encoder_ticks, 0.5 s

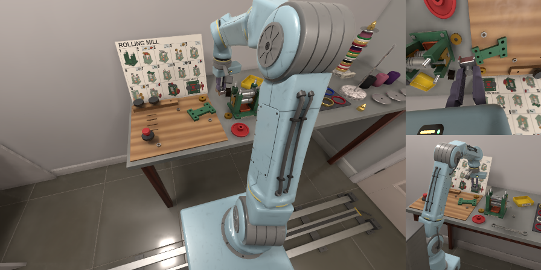R joints 16 19 14 93 -28 81 -33, 537 -39 186, 0 0 -100, -15 99 0, 15. Torso joints 375. Base. Camera 14 166 557, 61 -16 -78, -25 -97 0
2226,2260,2210,3108,1731,2975,1676,15,375,0,0,2048

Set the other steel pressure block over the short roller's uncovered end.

2290,2323,2160,2987,1713,3047,1626,0,375,0,0,2048
